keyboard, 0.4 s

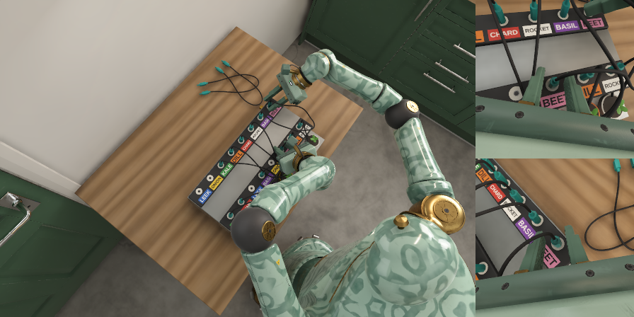R 156 924 518, -65 71 -27, -37 1 93, 30. L 190 925 357, -32 71 63, 88 -1 47, 30. Base. Camera 1030, 5 95 32, 100 -5 0

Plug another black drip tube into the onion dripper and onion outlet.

R> d18 r18 w8 L> d10 r19 s17
